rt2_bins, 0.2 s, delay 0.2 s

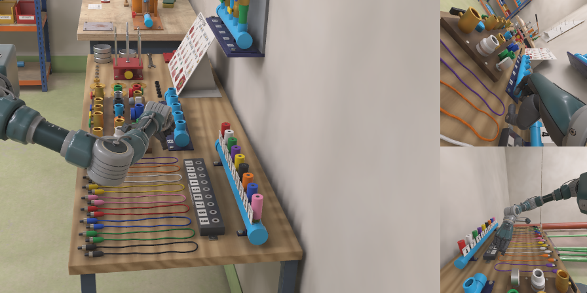R 538 149 72, 29 22 -93, -7 98 21, 12, tips 17 28 106, 18 66 108, 6 44 74, -10 40 66, -21 39 60. Base. Camera 369 -1564 915, 18 88 -44, 98 -18 5

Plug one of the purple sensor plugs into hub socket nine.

0 94 129 128 116 170 128 223 128 128 128 128 128 128 128 128 128 128 128 128 128 128 128 128 128 128
